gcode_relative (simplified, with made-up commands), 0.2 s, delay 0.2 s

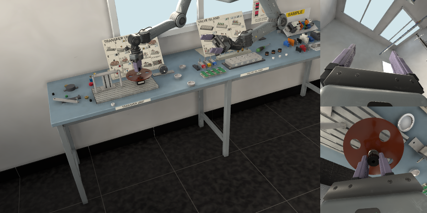R 567 -252 953, 0 0 -100, -91 -42 0, 31. L 423 290 1241, 96 -6 28, 18 90 -40, 94. Base. Camera 1471 1436 1871, -44 -71 -55, -81 57 -9

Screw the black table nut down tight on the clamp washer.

T1 G91 G1 X0.7 Y-0.2 Z-4.9 A0.4 B0.2 C0.0 S0.0
